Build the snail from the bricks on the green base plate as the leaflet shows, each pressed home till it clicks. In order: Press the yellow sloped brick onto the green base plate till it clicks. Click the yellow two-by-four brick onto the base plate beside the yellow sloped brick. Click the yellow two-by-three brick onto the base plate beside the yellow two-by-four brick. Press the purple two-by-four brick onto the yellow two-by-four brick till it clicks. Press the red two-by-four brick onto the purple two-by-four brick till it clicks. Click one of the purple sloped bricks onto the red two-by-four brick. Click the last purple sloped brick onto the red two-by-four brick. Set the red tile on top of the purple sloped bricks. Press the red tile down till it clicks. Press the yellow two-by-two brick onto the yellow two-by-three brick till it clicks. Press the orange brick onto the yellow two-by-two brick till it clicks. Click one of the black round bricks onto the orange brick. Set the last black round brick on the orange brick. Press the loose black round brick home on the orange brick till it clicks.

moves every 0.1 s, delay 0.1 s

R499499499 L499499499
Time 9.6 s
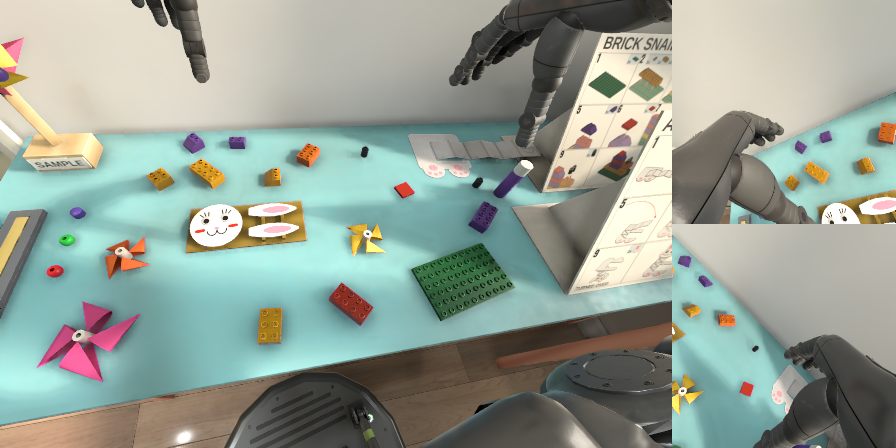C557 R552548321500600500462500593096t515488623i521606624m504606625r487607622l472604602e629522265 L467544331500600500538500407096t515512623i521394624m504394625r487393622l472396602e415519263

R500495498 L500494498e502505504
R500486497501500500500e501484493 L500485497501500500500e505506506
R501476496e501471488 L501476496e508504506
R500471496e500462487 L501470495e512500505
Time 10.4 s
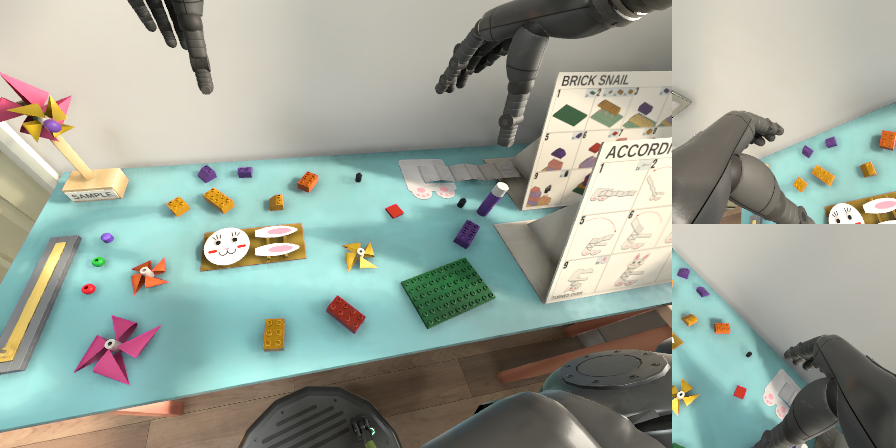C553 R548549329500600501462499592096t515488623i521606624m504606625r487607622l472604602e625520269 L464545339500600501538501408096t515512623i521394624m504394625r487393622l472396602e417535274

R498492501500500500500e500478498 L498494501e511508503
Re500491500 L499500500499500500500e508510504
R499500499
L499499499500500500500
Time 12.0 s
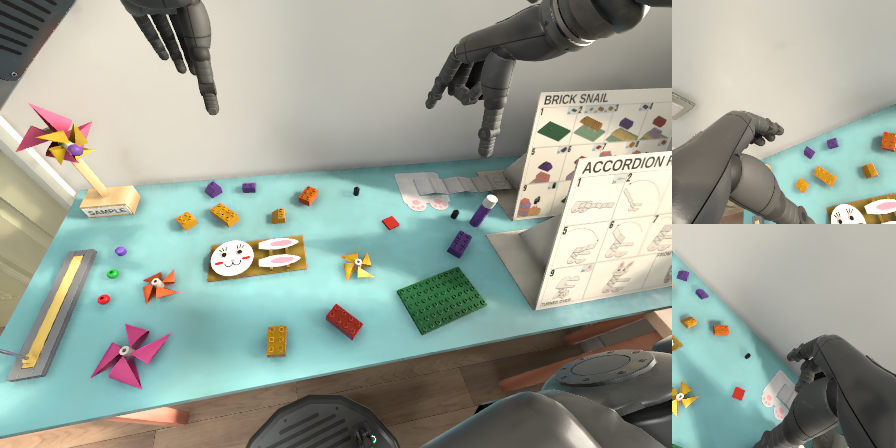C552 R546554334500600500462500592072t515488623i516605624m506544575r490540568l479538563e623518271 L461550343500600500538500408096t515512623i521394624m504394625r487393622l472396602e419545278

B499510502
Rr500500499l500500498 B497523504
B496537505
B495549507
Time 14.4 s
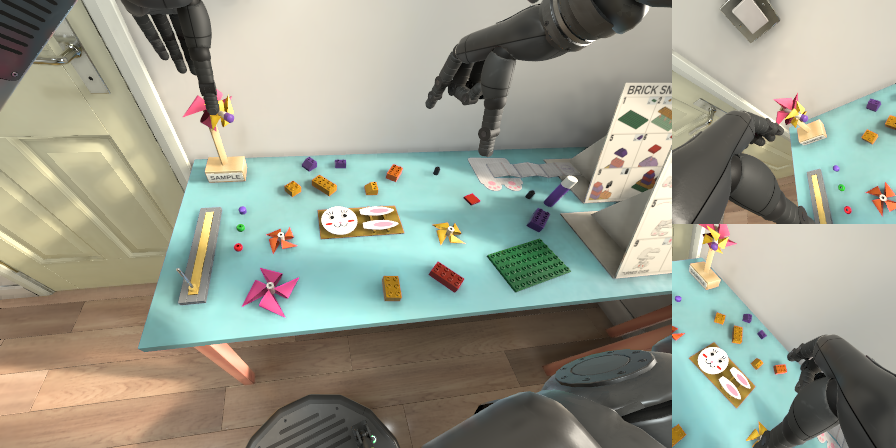C552 R546554334500600500462500592072t515488623i516605624m506544575r490540566l479539560e623518271 L462550343500600500538500408096t515512623i521394624m504394625r487393622l472396602e419545278

R496513511500502500500t500508501i499492501
R495524520500504500500t500511501i499489501
R493531526500505500500t500511501i500488501
R492537531500506500500t500512500i500487500
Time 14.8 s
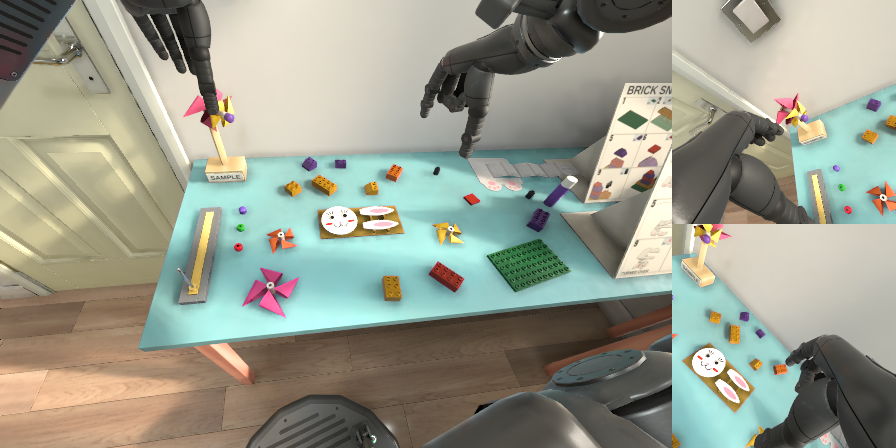C552 R545561340500600500465500594058t515497624i515596625m506544575r490540566l479539560e621517274 L461550343500600500538500408096t515512623i521394624m504394625r487393622l472396602e419545278

R491538533501506500500t500512500i500487500
R491539533501506500500t500511500i500489500
R491539533501506500500t500511500i500495500
R492539534501506500500t500504500i500495500
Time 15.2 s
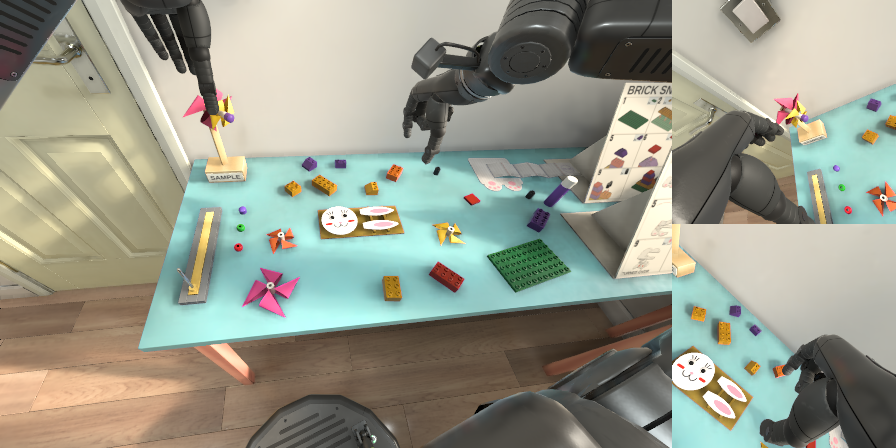C552 R542577353500600499473501596037t515510625i515581625m506544575r490540566l479539560e614513284 L461550343500600500538500408096t515512623i521394624m504394625r487393622l472396602e419545278

R492539534501506500500t500502500i500496500
R492540534501506500500t500502500
R491539533501506501500t500503500
R491539532501506501500t500502500i500497500
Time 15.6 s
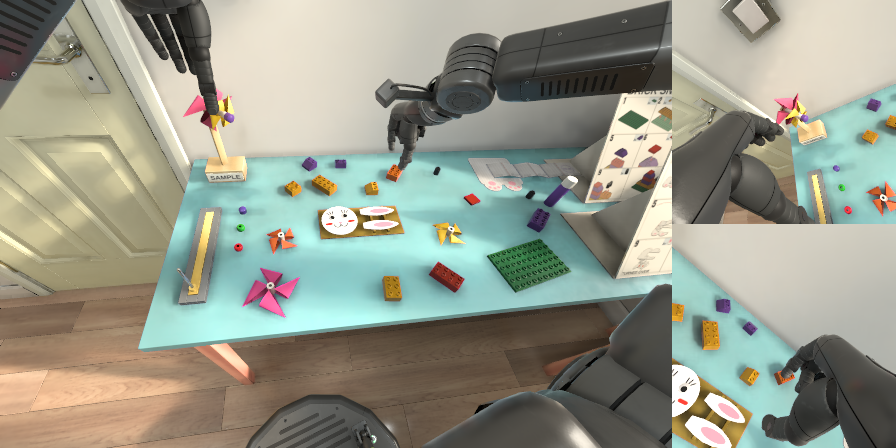C552 R539593367501600499481501598030t515515625i515577625m506544575r490540566l479539560e602512297 L462550343500600500538500408096t515512623i521394624m504394625r487393622l472396602e419545278

R492540532501506500500t500506499i500492499m500500498r500501498l500500498
R493539530501506500500t500501500i499500500m500500499r500501500l500500499
R493536525501505500500i500502500m500500501e483529526
R495528517m500500501r500500501l500500501e491527519
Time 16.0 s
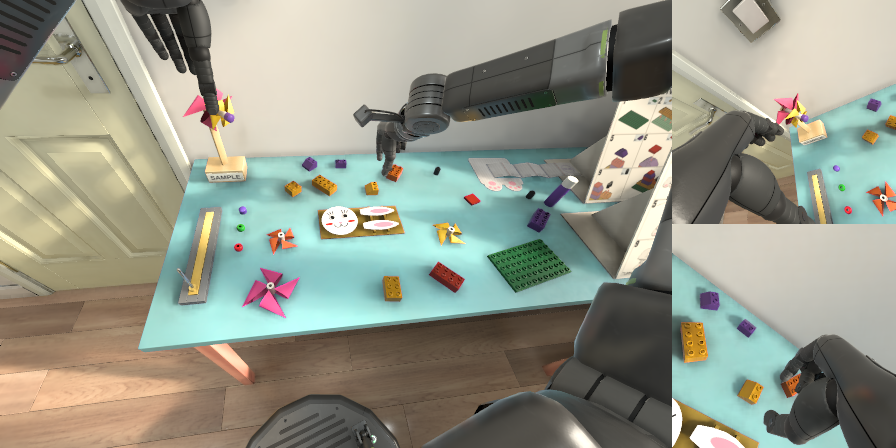C552 R536610379500600499488501599025t515518624i515574625m506544573r490541565l479539559e591518310 L462550343500600500538500408096t515512623i521394624m504394625r487393622l472396602e419545278

R498521510501502500500
R499509505
hold
hold
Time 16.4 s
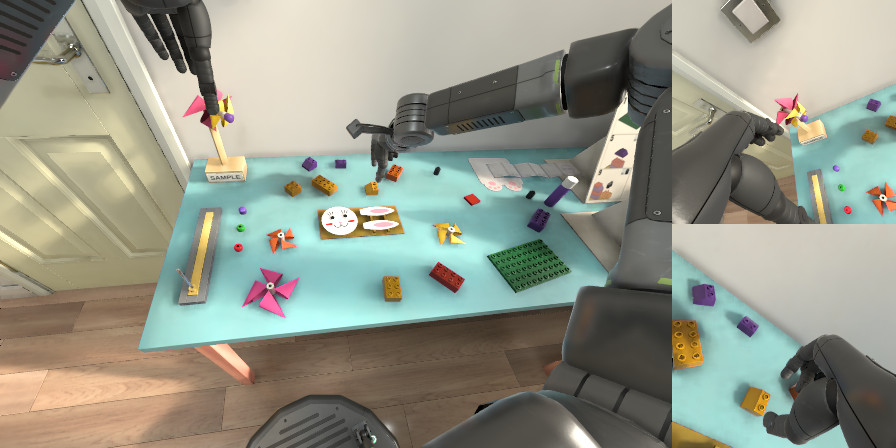C552 R535618384500600500490501600027t515517625i515576625m506544574r490541566l479539560e587526315 L462550342500600500538500408096t515512623i521394624m504394625r487393622l472396602e419545278

hold
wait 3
R499497498
hold
hold
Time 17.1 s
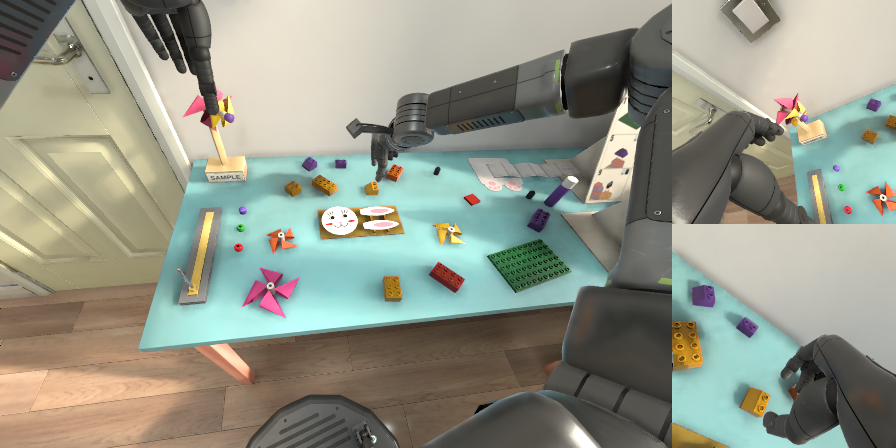C552 R534617384500600500490500600027t515517625i515576625m506544574r490541566l479539560e587526315 L462550343500600500538500408096t515512623i521394624m504394625r487393622l472396602e419545278

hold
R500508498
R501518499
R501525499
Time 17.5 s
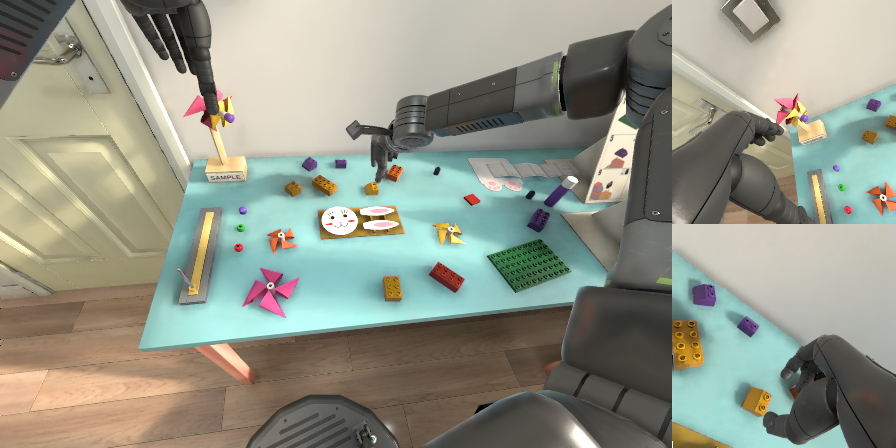C552 R535620383500600500490500600027t515517625i515576625m506544574r490541566l479539560e587526316 L462550343500600500538500408096t515512623i521394624m504394625r487393622l472396602e419545278

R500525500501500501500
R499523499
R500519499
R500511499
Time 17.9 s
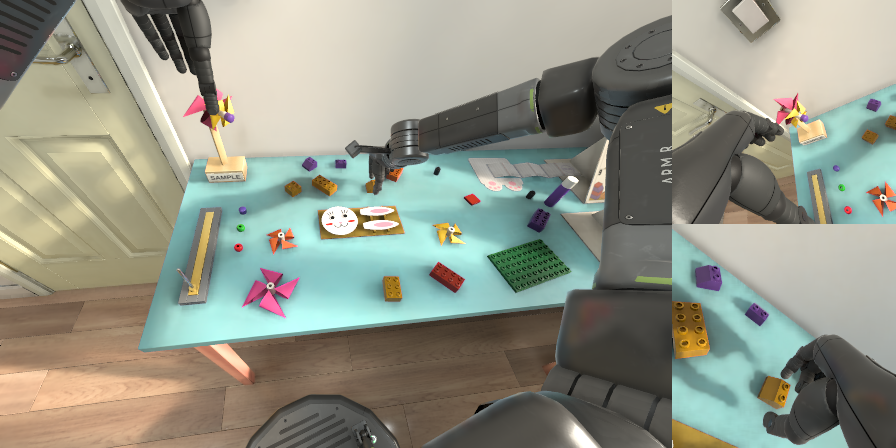C552 R535630384500600500491500600028t515517625i515576625m506544574r490541566l479539560e586532318 L462550343500600500538500408096t515512623i521394624m504394625r487393622l472396602e419545278

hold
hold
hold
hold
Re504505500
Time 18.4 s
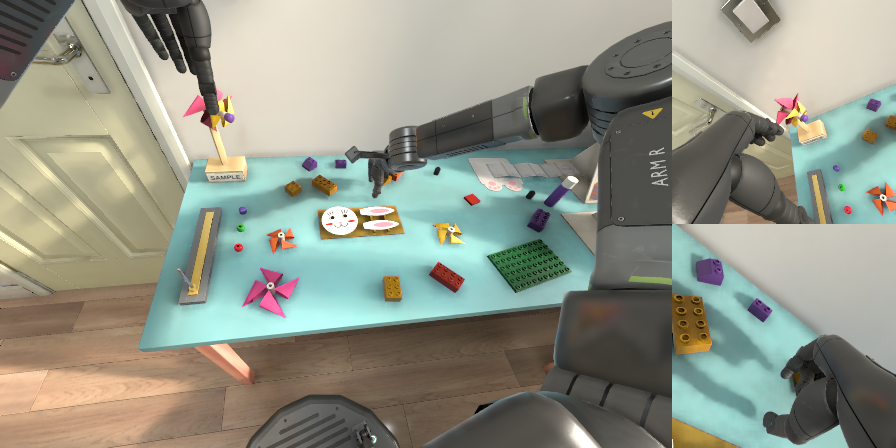C552 R535632384500600500491500600028t515517625i515576625m506544574r490541566l479539560e586534319 L462550343500600500538500408096t515512623i521394624m504394625r487393622l472396602e419545278

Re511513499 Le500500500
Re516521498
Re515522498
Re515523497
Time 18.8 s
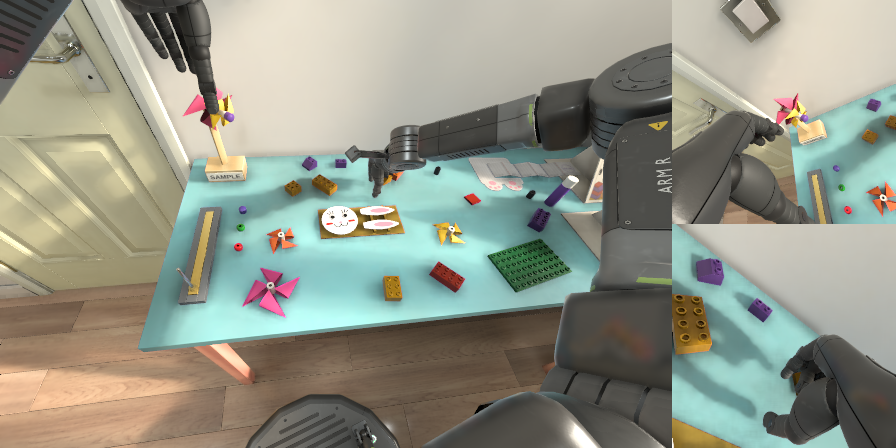C552 R535632383500600500491500600028t515517625i515576625m506544574r490541566l479539560e589538319 L462550342500600500538500408096t515512623i521394624m504394625r487393622l472396602e419544278

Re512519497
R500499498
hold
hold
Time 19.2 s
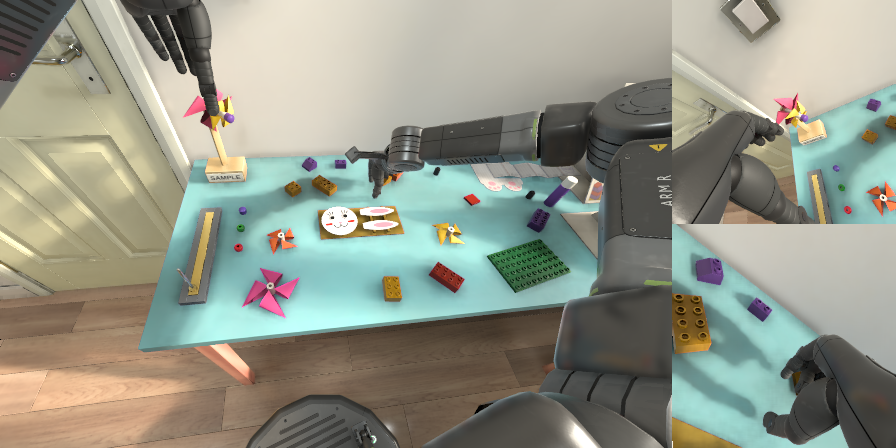C552 R535632384500600500491500600028t515517625i515576625m506544574r490541566l479539560e594546318 L462550343500600500538500408096t515512623i521394624m504394625r487393622l472396602e419545278

hold
R499489499
R500479500500498500500e500483497
R503472504500493500500e501476495
R507472508500487500500e502477493 Le500500500
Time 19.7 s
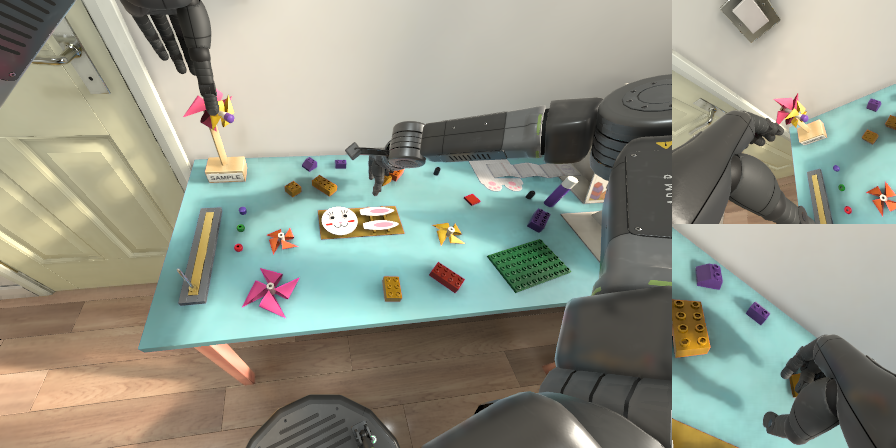C552 R535629384499600500490500599028t515517625i515576625m506544574r490541566l479539560e595543317 L462550343500600500538500408096t515512623i521394624m504394625r487393622l472396602e419544278

R510479511500482499500
R511485512500480499500
R511490513500480500500
R511492513500480500500
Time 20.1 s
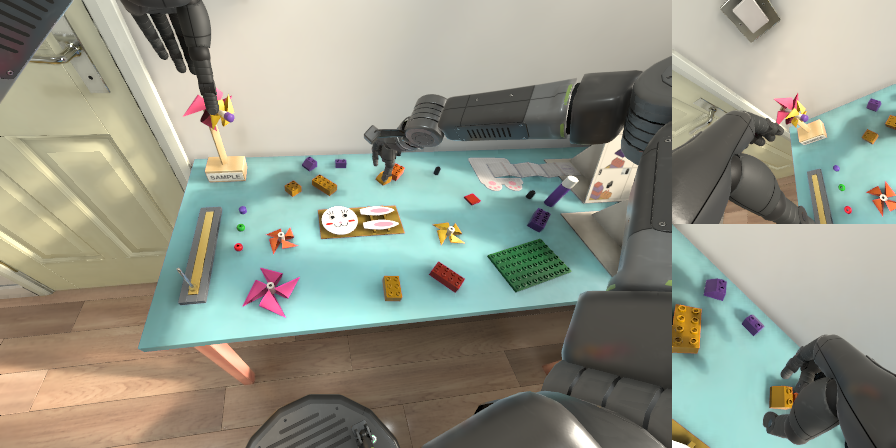C552 R538620388500600500468500595028t515517625i515576625m506544574r490541566l479539560e597537314 L462550343500600500538500408096t515512623i521394624m504394625r487393622l472396602e419544278

R510496512500481500500
R509499511500482500500e500514504
R507505508500486500500e498513504
R504508505501490500500e497511504
